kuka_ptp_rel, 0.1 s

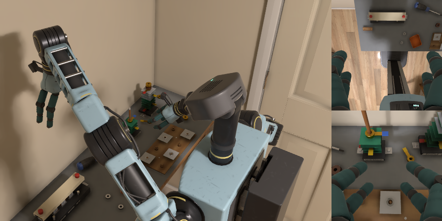R joints -21 49 16 123 40 -58 106, 486 -389 110, 71 1 -71, 2 -100 0, 56, tips 19 -36 131, 19 36 131, -19 30 131, -19 -30 131. L joints 144 2 -138 39 -26 111 -65, 505 119 514, 0 0 -100, 0 -100 0, 112, tips 19 66 131, 19 -66 131, -19 -66 131, -19 66 131. Torso joints 705. Base. Camera -214 786 1302, 38 -67 -64, -86 -51 3

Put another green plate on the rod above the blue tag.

R: PTP_REL {A1 -0.56, A2 -0.29, A3 0.16, A4 -0.12, A5 -0.12, A6 0.50, A7 -0.30}
R: GRIP(55.9)
R: SET_middle({middle_x 0.0, middle_y 2.6, middle_z -0.1})
R: SET_ring({ring_x 0.0, ring_y -2.8, ring_z 0.0})
